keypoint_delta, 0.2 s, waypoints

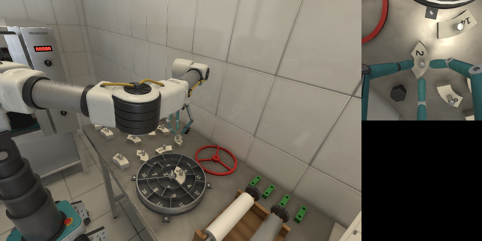R 21 469 691, 0 100 0, -92 0 40, 32, tips 0 -22 199, 19 11 199, -19 11 199. Base. Camera 543, 4 51 86, 100 -7 0

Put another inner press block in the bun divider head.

R499503501496500501507501497t500504500i496498500m504498500 B500500500
